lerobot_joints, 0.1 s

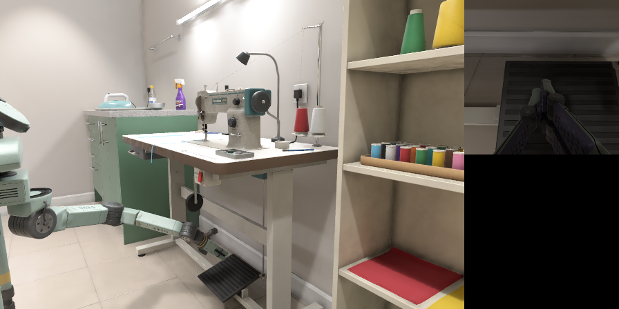R joints -38 78 101 76 142 45 -63, 996 -12 196, 74 0 -67, 0 -100 0, 0. Torso joints 114. Base. Camera 255 -1265 923, 53 83 -15, 84 -54 -1
{"j1.pos": -37.7, "j2.pos": 78.0, "j3.pos": 101.3, "j4.pos": 75.7, "j5.pos": 142.1, "j6.pos": 44.6, "j7.pos": -62.9, "grip.pos": 0, "t1.pos": 114.3, "forward.pos": 0.0, "left.pos": 0.0, "turn_left.pos": 0.0}

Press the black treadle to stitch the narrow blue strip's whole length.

{"j1.pos": -35.4, "j2.pos": 80.9, "j3.pos": 105.3, "j4.pos": 72.4, "j5.pos": 139.2, "j6.pos": 41.2, "j7.pos": -65.1, "grip.pos": 0, "t1.pos": 113.7, "forward.pos": 0.0, "left.pos": 0.0, "turn_left.pos": 0.0}
